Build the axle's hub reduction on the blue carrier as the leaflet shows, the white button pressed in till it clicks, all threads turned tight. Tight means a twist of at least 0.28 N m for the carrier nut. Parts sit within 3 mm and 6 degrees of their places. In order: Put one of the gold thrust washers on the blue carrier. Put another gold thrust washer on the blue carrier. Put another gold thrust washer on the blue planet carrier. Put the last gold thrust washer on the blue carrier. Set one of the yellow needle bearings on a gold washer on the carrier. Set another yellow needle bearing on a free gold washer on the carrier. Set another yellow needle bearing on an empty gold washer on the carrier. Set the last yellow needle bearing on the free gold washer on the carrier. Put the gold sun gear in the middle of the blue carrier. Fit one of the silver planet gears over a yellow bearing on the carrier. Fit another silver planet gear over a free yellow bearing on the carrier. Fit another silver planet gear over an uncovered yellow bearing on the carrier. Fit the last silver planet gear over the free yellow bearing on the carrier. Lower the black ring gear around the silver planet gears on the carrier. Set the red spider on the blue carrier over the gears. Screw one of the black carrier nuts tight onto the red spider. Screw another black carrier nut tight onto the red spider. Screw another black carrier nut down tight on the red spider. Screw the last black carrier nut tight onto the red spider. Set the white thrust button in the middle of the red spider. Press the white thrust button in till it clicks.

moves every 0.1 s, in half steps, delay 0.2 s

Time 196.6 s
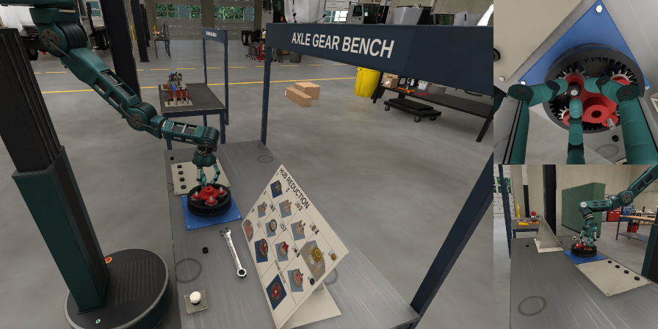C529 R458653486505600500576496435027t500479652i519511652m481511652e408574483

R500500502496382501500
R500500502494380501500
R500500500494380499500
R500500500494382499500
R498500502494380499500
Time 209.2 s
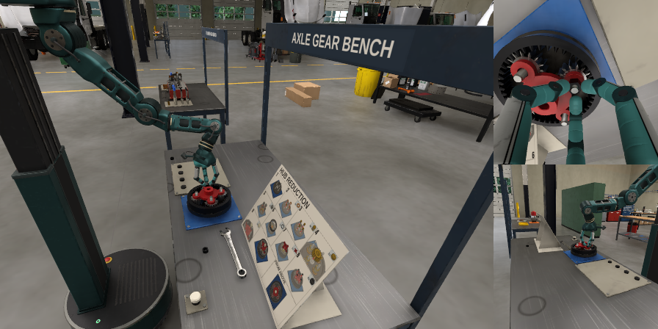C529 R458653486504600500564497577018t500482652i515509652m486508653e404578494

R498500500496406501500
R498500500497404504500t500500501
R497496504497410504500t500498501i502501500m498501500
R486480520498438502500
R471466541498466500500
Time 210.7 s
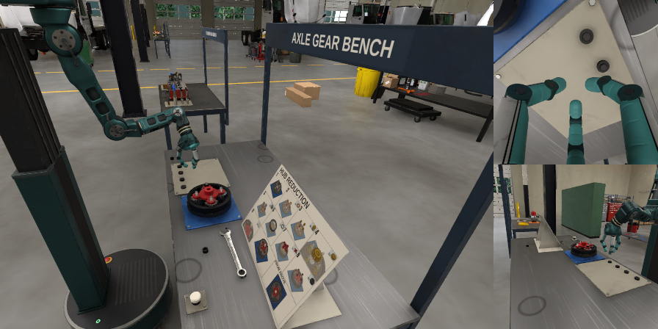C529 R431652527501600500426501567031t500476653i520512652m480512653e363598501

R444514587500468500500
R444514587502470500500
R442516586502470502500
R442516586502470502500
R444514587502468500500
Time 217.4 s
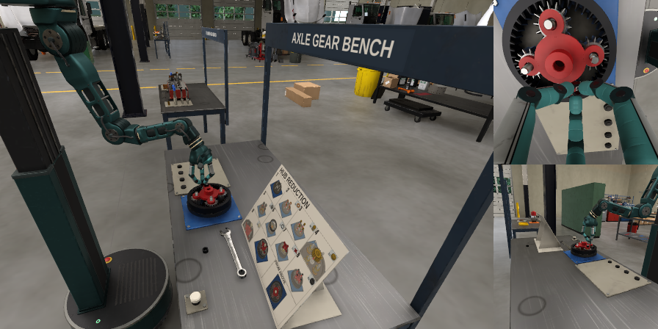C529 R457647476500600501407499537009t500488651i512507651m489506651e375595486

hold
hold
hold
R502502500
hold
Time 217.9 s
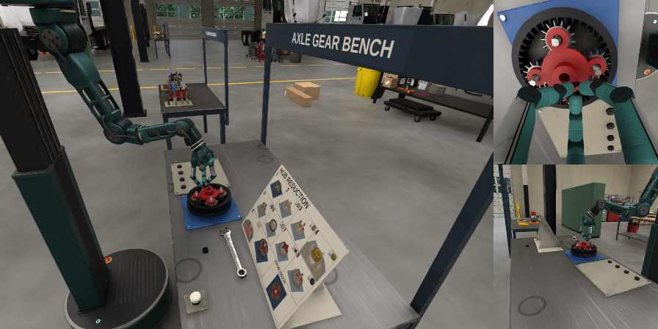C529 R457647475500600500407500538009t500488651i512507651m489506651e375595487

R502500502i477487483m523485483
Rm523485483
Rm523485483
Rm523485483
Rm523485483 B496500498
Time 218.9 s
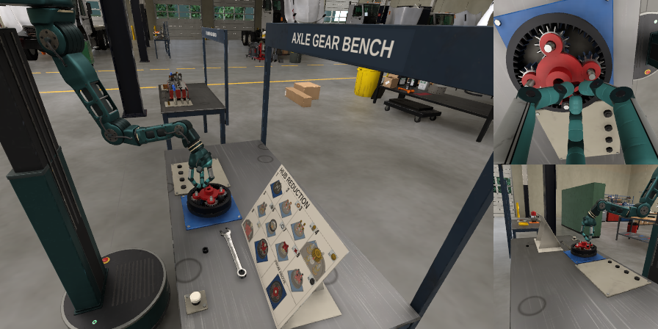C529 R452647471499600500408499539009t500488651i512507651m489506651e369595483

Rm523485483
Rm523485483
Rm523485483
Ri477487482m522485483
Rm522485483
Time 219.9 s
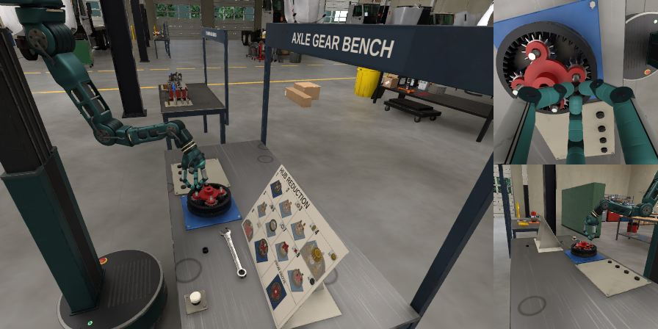C529 R450647470500600500408500540009t500488651i512507651m489506651e368595483

R463500574m522484484
R457502591m522484484
R461506594m522484484
R469518594m522484484
R480530590m522484484
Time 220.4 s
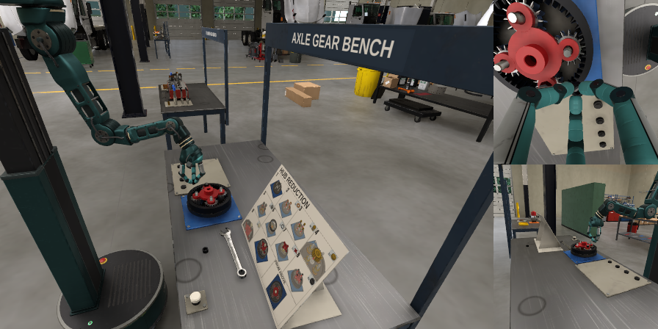C529 R443647486500600500408500540009t500488651i512507651m489506651e360598488

R491546584m522484484
R499558577m522484484
R502564570t499518490m522484484
R504562562t499518490m522484484
R502548539t499518490m522484484
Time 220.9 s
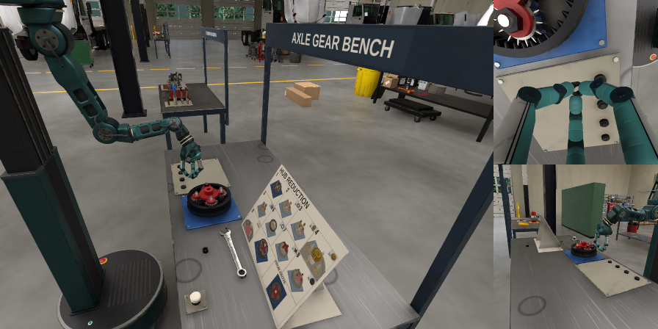C529 R439659508500600500408500540009t500488651i512507651m489506651e362597495

R501536515t499518489m521484484
R500530502t499518489m521484484
R500526500t499513493i483490488m516488490
R500516500t500504498i495497497m505496497
Rt500499500i501500500m499500500
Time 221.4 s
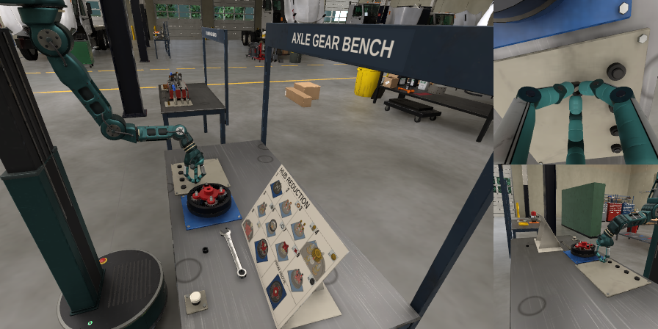C529 R439670516500600500408500540009t500488651i512507651m489506651e365596497

Rt500499500i501501500
Rt500498500i502501500m499501500
Rt500498500i503502501m499501500
R498502498t500493500i507504501m495503500
Rt500490500i512507501m491505500
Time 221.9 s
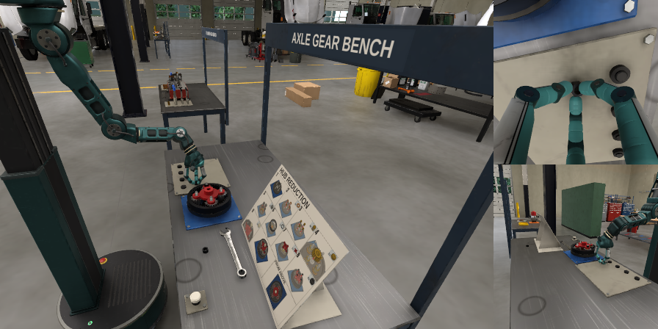C529 R440671516500600500408500540014t500485652i513507651m487508652e365595498

Ri512507501
Ri505503501
Rt500498501
Ri498499500
hold
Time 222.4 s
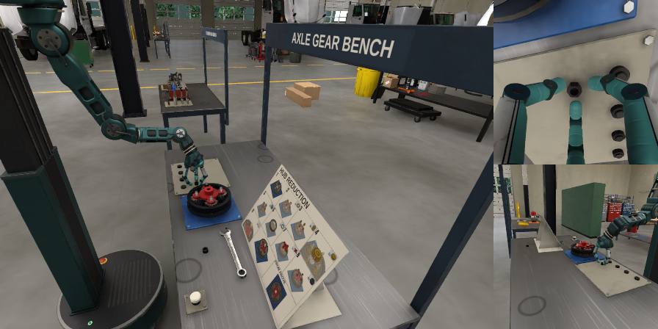C529 R439672515500600500408500540036t500475652i524514653m478513652e365596497

hold
R500498500
R502490502
R503482505
hold
R502496500
hold
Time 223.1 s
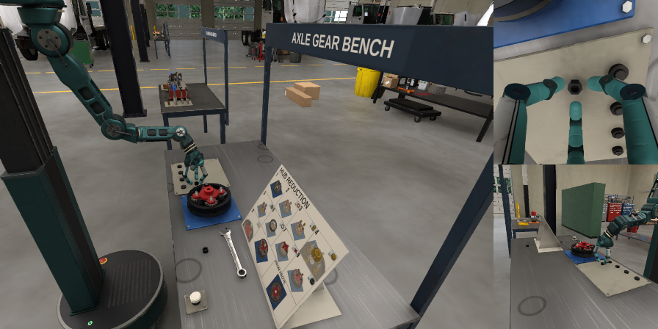C529 R440669516500600500408500540036t500474653i523513652m478513652e365596498

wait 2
Rt500501500
R500508500t500503499i498499499m502499500
R500516500t500510496i489494495m510494496
R500520502t500502500i498499500m501499500
R500518502t500507497i491495496m509495496
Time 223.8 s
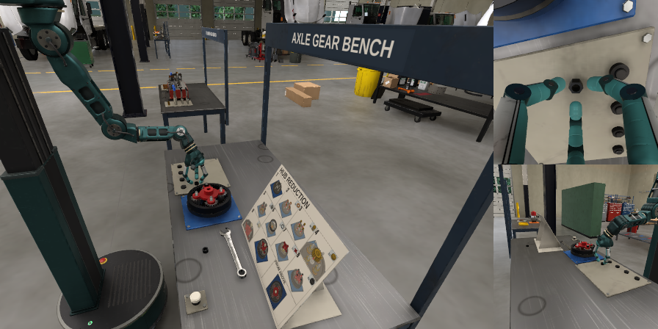C529 R440670516500600500408500540033t500476652i522513652m478512652e365595498

R500512502t500495502i504502503m496502502
hold
Ri505503503
Rt500501501i500500501m500500501
Rt500504500i496498500m503498500
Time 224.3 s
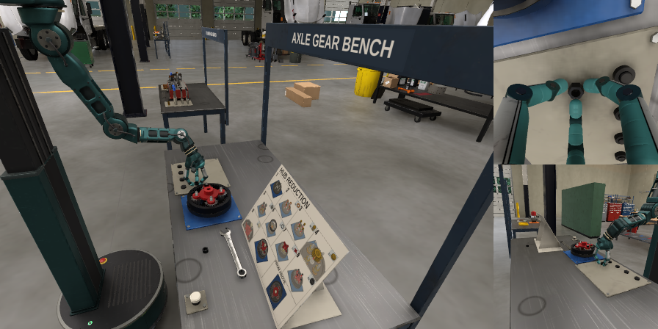C529 R440673516500600500408500540029t500477652i519511652m480511652e366595498

Rt500505500
Rt500505500i496498500m504498500
Rt500504500i496498500m503498500
Rt500504500i496498500m503498500
Ri496498500m504498500
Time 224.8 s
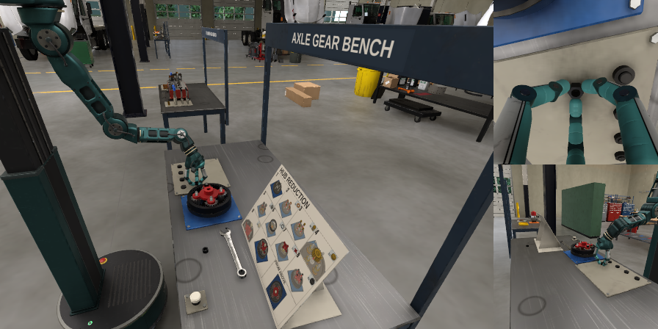C529 R440673516500600500408500540020t500483652i515509652m484509652e366595498

Rt500499500i501500500
Rt500507497i490494495m509495496
Rt500516492i481489488m518490489
Rt500522487i473484481m524486482
Rt500521488i474485482
Ri475485482
hold
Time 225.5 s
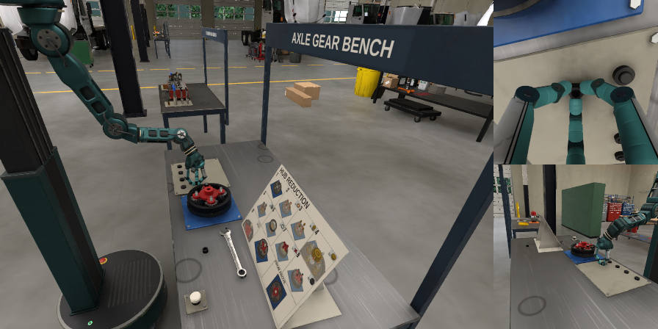C529 R440673516500600500408500540013t500485652i513507652m487507652e366595498

hold
R501474496
R502448490
R508436471
R510438449
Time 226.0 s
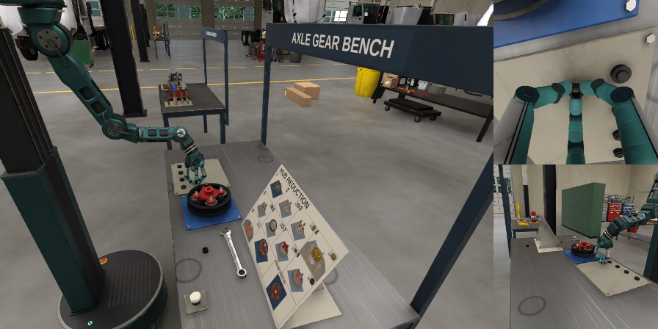C529 R440668515500600500408500540013t500486652i513507652m487507651e365596497

R514440429
R516444420
R517448416
R517456414
R518466410
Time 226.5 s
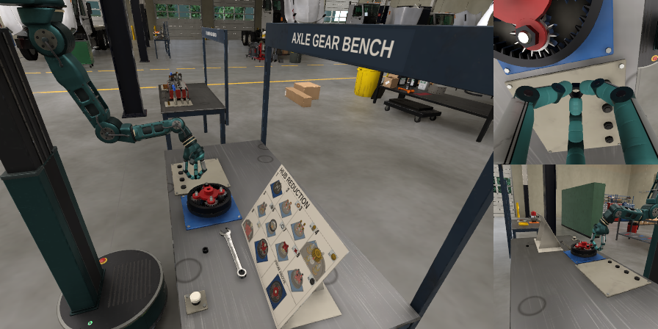C529 R444652497500600500408500540013t500486652i513507652m487507651e363597491

R519476406
R519488404
R518496408
R511498443
R506498481
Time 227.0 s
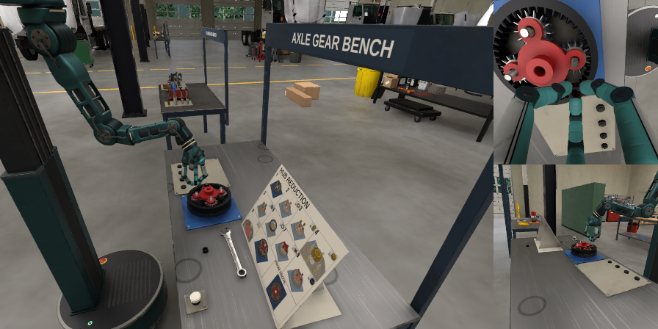C529 R448647474500600500408499540013t500486652i513507652m487507651e366596485

hold
hold
hold
hold
R500512502500490500500
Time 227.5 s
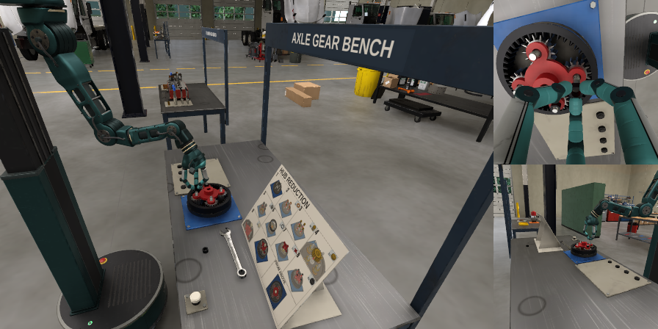C529 R449647469500600500408500540013t500486652i513507652m487507651e368595483

R498522502500478500500
R498524502500482500500
R498522502500492498500
R500520500
R498522500
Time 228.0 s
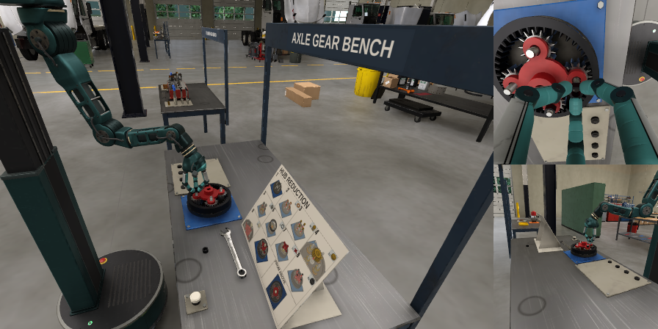C529 R449651470500600500404500529013t500486652i513507652m487507651e367596483

R498522500
hold
R498520500501500504500
hold
R498518500
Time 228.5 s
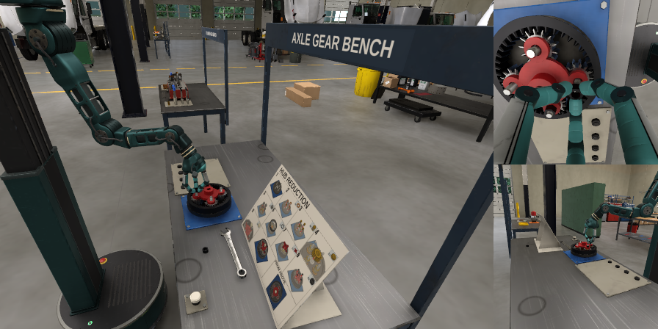C529 R450651470501600500404501529013t500486651i512507651m487508651e367596483

R498506498
R496496497
R498496498
R500496498
hold
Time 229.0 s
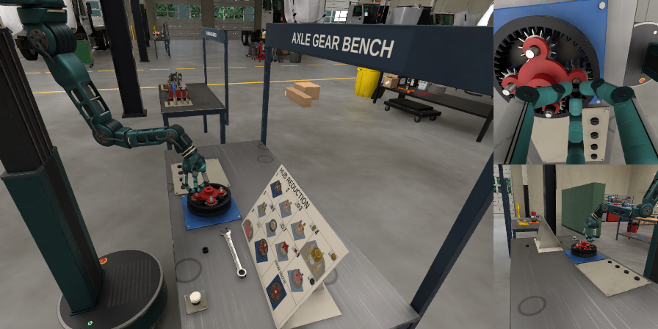C529 R449651470500600500404500529013t500486651i513507651m487508651e367596483

hold
hold
hold
R500500498
hold
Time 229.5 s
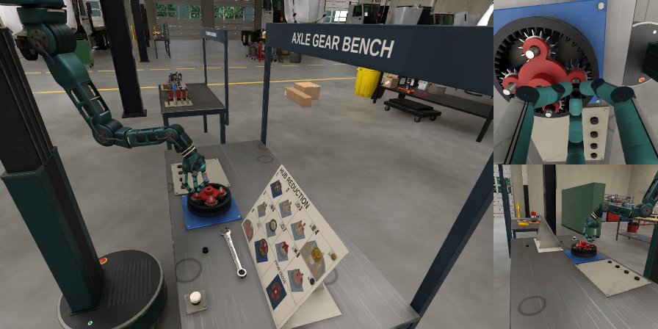C529 R449650469500600500404500529013t500486651i513507651m487508651e367596482

R498506500
R498510500
R500514500
R500514500
R500508500
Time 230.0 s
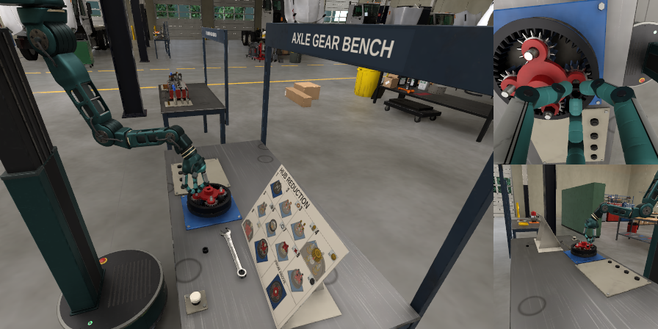C529 R449652469500600500404500529013t500486651i513507651m487508651e367596482

hold
hold
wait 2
R498502502500540500500
R498502502500582500500t500519489i474485481m523487484
R498502502500604500500
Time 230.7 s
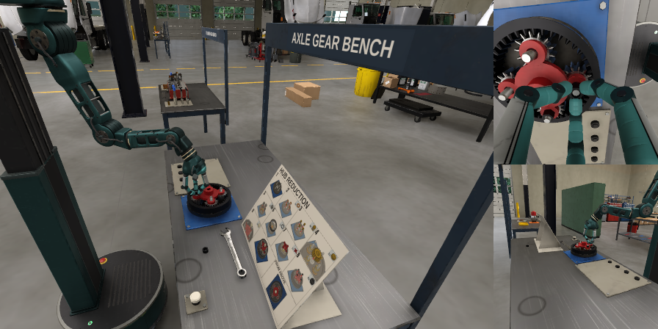C529 R449653469500600500404500529013t500486651i513507651m487508651e367596482

R498502502500612500500
R498502502500616500500
R498502502500618498500
R498502502500618498500
R497500504500616498500
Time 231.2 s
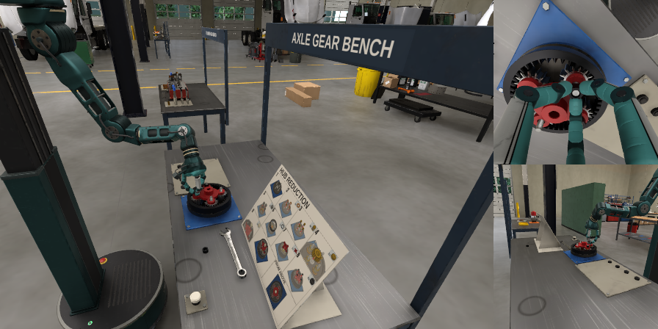C529 R449654469502600501474500597013t500486651i513507651m487508651e379590486

R497500504502614498500
R500502502504614499500
R500500502504614501500
R499500504506616501500
R500500502506616499500
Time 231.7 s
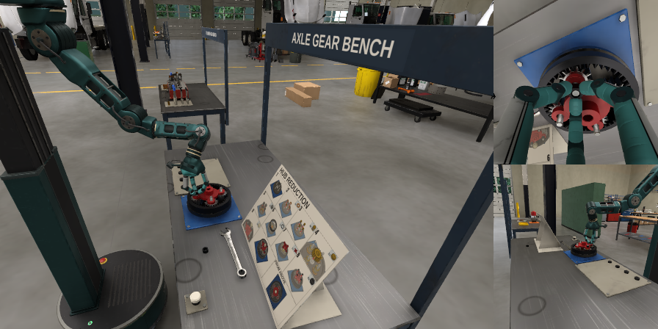C529 R449654469504600499565498576013t500486651i512507651m487508651e393581485

R500500502504614499500
R500500502504614499500
R500500502506616499500
R502500502506616499500
R502500502506614499500
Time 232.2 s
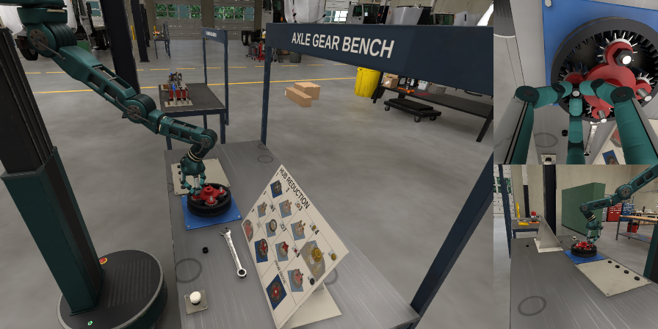C529 R449654469504600499595496469013t500486651i513507651m487508651e402571474

R502500502505614497500
R502500502505616497500
R502500500504616499500
R502500500506614501500
R502500500504614503500
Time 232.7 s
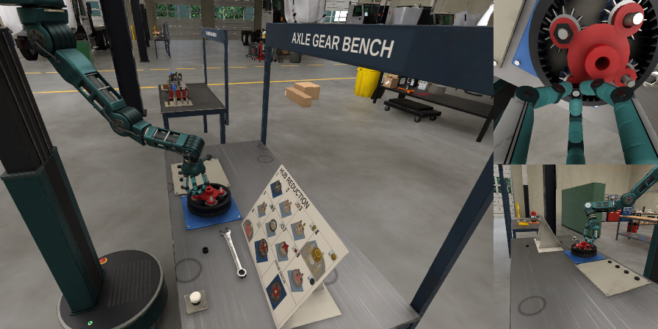C529 R449654469503600499517498402013t500486651i513507651m487508651e386584471

R500500500504616503500
R500500500502616502500i474484480m523487485
R500500500500614502500
R498500500500610500500
R498500500500604500500
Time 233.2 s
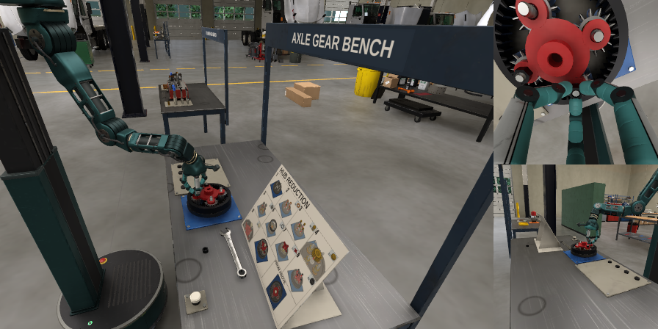C529 R449654469499600500422500438013t500486651i513507651m487508651e371594477

R500500502498582500500t500511495i485491491m513493493
R498500502498544500500t500501500i498499500m501499500
R497496504498502500500t500499500i501500500m499500500
R498494502498468500500t500499500i501500500m499501500
R498494502500440502500t500499499i501500499m498501499
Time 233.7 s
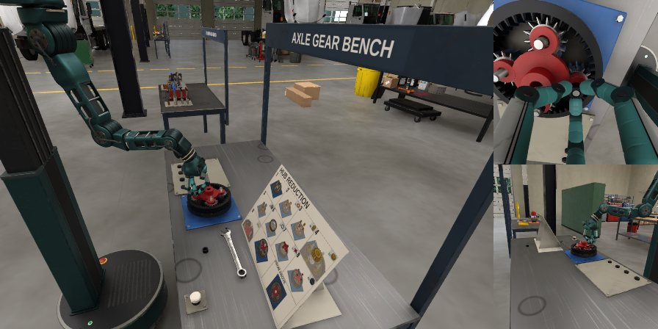C529 R449654469501600500400501500015t500485652i514508652m486508652e366596481

R498496500500414502500t500498499i501501499m498501500
R498500500500396500500m498501500
R500500498500386500500t500499499i501501499
R502500498500382498500
R504500499498380498500
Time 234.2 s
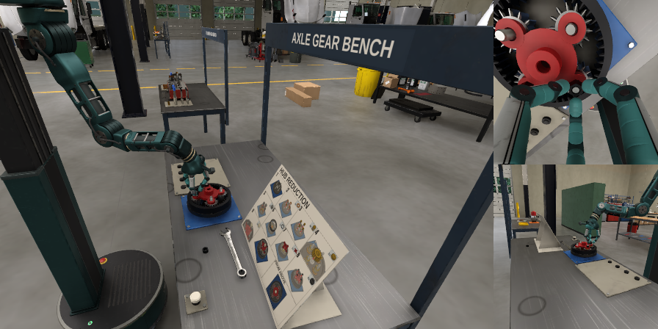C529 R449653469500600499418500443021t500481652i516509652m484509651e370594477

R502500500498380498500t500498501i501501501m499501501
R500498500498380500500
R500500500498380500500t500498501i502501501m498501501
R502500500498380500500
R502498502498380502500
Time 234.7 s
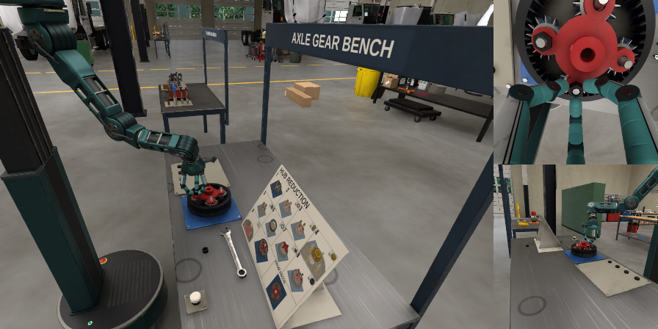C529 R449653469503600499525498403024t500480652i518510652m483510652e392580471

R500498502496382501500t500499500
R500500502496380501500
R500500502496380501500
R502498502498380502500
R500500502498380502500
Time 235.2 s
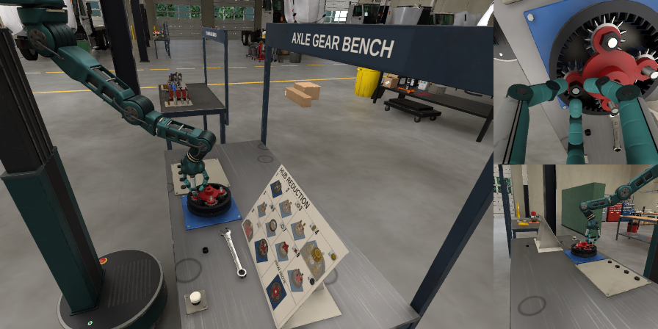C529 R449653469503600499598497480027t500478652i519511652m482511652e405568477

R500500502496380499500
R498500502496380499500
R498500502496382501500
R498502500496382501500
R498502500498380502500
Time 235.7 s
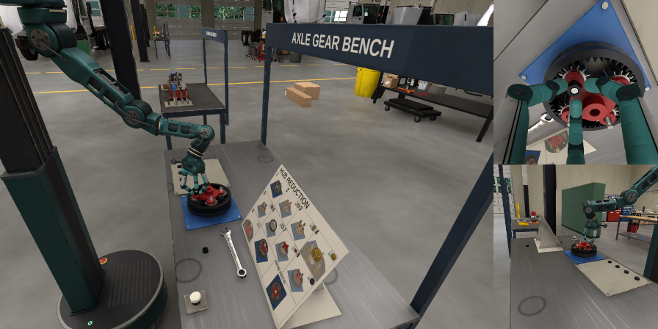C529 R449653470503600501561498579027t500478652i519511652m482511652e392582485

R498500502498380502500
R500500500498380502500
R498502500500380502500
R498502500500382502500
R498504500500390500500
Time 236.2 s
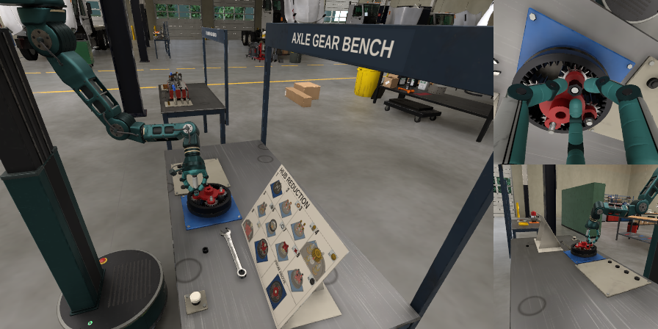C529 R449653470501600500466500594027t500478652i519511652m482511652e377592486

R500506498500400498500t500501500i499499500m501499500
R500506498500434498500t500504500i496498500m504498500
R500502498500474498500
R500500500500494500500t500504500i496498500m504498500
R500500500t500504500i496498500m504498500
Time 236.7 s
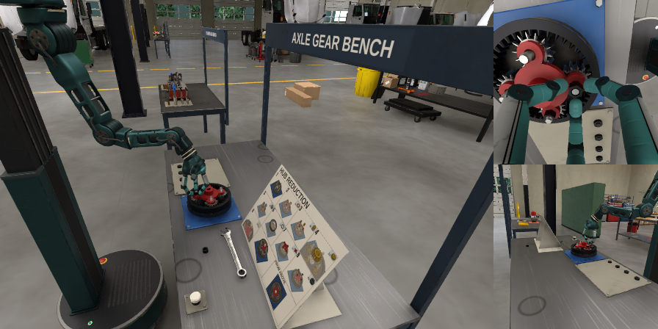C529 R449654470500600500404500529023t500480652i517510652m483510652e366596483

Rt500499500i499500500m504498500
Rt500502499i496498498m503498498
Rt500510495i486492492m513492492
Rt500516492i480488488m518489488
hold
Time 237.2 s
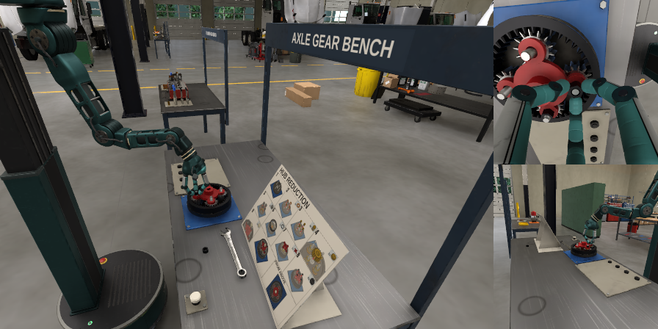C529 R449654469500600500404500528017t500483652i515508652m487508652e366596482

Ri482489489
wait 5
R498498500
hold
hold
R498498500500542500500
R498498500500584500500
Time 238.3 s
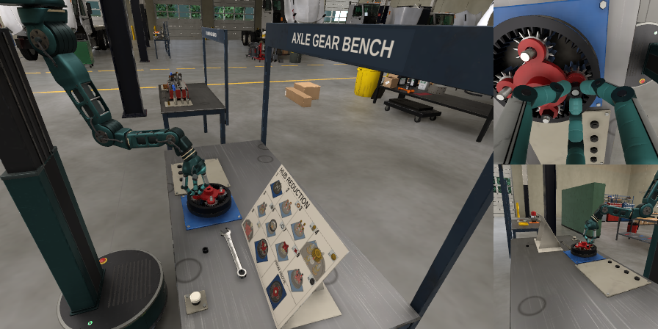C529 R449654469500600500404500528014t500484651i514508652m487507652e366596482

R498500500500604500500t500515493i481488488m519489488
R498500500500612500500t500517491i478487485m521487485
R498498500500616500500t500519489i476486483m524486483
R498498500500616498500i476486483
R498498500501614496500
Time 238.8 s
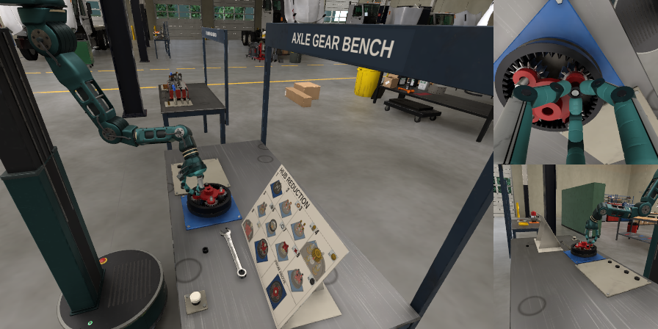C529 R449654469501600501455500589014t500484651i513508652m487507652e376592486

R498498500501616496500t500519490
R498498500503616496500
R498498500504616499500t500517491i479487486m521487485
R498498500504614501500t500518490i477486484m524486483
R498498500504614501500t500519490i476486483m524485483
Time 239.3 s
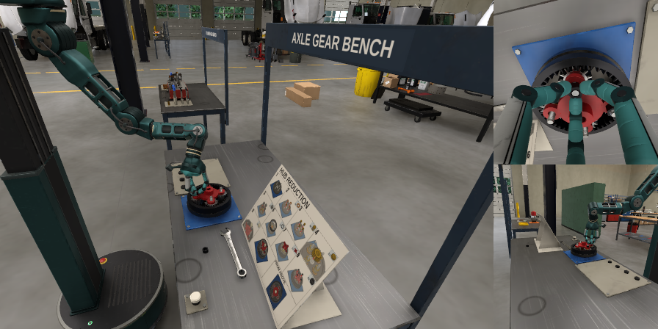C529 R449654469505600500557498582014t500485651i513508652m487507652e394580485

R498498500504614501500m524485483
R498498500504614499500m524485483
R498498500504616499500
R498498500506616499500
R498498500506616499500
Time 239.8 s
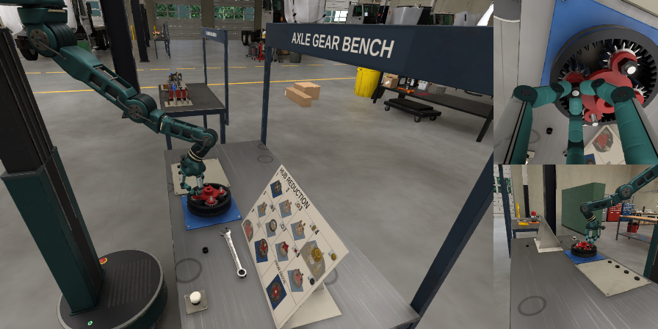C529 R449654469504600499599496490014t500485651i513508652m488507652e404569476

R498498502505614497500
R498498500505614497500
R500498500504614499500
R500498502504616501500
R500498502504616501500
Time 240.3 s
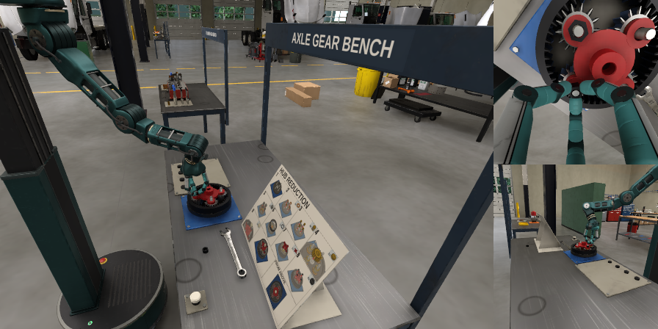C529 R449654469504600499539498408014t500485651i513508652m488507652e390582471

R500498500504616501500
R500498500502616502500
R500498502502616502500
R498498502500616500500
R498498502498610500500
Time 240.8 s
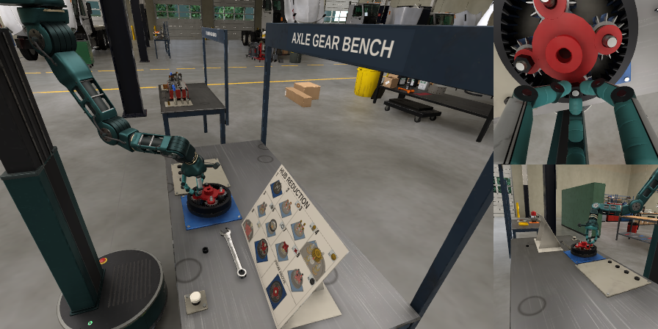C529 R449654469499600500437500422014t500485651i513508652m488507652e374592475

R498498500498604500500
R500498500498582498500t500511495i486491492m514491492
R500496500496544497500t500501499i499499499m501499499
Rt500499500i501500500m499500500
Rt500499500i501501500m499501500
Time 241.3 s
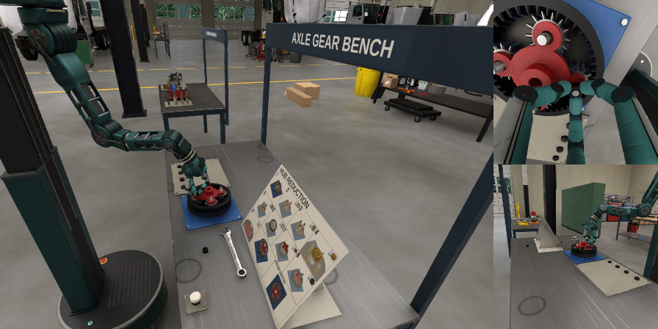C529 R449654469500600501400500499014t500484652i514508652m488507652e366596481

Rt500499499i501501499m499501499
Rt500498499i501501499m499501499
Rt500497499i502501499m498501499
Rt500498500i501501500
R500498500500490500500t500499501i502501501m497502501
R500494500500468500500t500499501
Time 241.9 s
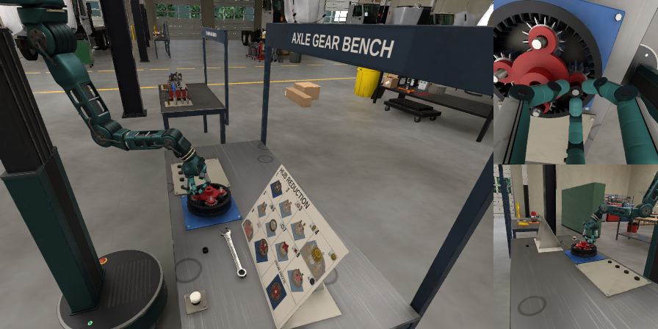C529 R449654469500600500400500501022t500480651i517510651m484509651e366596481

R498492500500440502500
R498496500500414502500
R500498498502396500500
R502500498500386498500i501501500
R502500498500382498500
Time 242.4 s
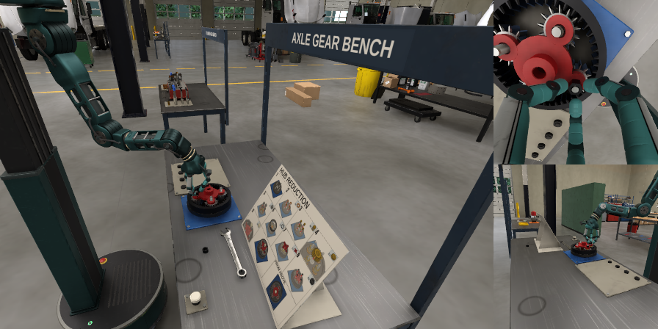C529 R448653469499600499412499452025t500479652i518510652m482510652e371594477

R502500500498380498500
R502498500498380498500
R500498500498380498500
R500498500498382500500
R502500500498382502500
